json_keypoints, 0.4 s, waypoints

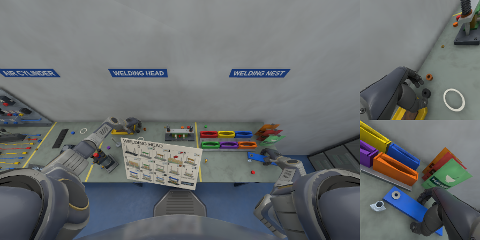R 363 -563 15, 0 0 -100, 96 -27 0, 56, tips 15 11 124, 24 82 125, 6 82 125, -10 40 66, -21 39 59. L 574 325 46, 0 0 -100, -86 50 0, 34, tips 15 -22 125, 23 -72 126, 6 -71 125, -10 -40 67, -22 -39 60. Base. Head 0 54. Camera 106 0 821, 58 0 -81, 0 -100 0
{"right": {"points": [363.2, -563.4, 134.5, 326.6, -553.3, 14.5, 399.9, -573.7, 14.6], "thumb": [14.7, 11.2, 124.3], "index": [23.6, 82.3, 125.2], "middle": [6.4, 82.2, 125.1], "ring": [-9.7, 40.4, 66.0], "little": [-21.0, 39.3, 59.3]}, "left": {"points": [574.5, 325.0, 165.7, 550.9, 338.5, 45.7, 597.8, 311.2, 45.7], "thumb": [14.8, -22.0, 124.7], "index": [23.5, -71.6, 125.7], "middle": [5.9, -71.0, 125.5], "ring": [-10.0, -40.2, 66.6], "little": [-21.7, -38.8, 59.5]}, "base": [0.0, 0.0, 0.000], "head": [0.000, 0.950]}

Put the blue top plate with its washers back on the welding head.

{"right": {"points": [363.0, -563.3, 134.4, 333.6, -555.3, 14.3, 392.5, -571.2, 14.4], "thumb": [14.8, 18.8, 124.3], "index": [23.6, 73.6, 125.2], "middle": [6.4, 73.6, 125.1], "ring": [-9.7, 40.5, 65.2], "little": [-21.7, 39.3, 59.7]}, "left": {"points": [574.4, 324.0, 165.6, 550.8, 337.4, 45.6, 597.6, 310.1, 45.6], "thumb": [15.0, -22.5, 124.9], "middle": [5.9, -70.5, 125.0], "ring": [-10.1, -40.1, 66.2], "little": [-21.5, -38.7, 59.5]}, "base": [0.0, -0.1, 0.000]}
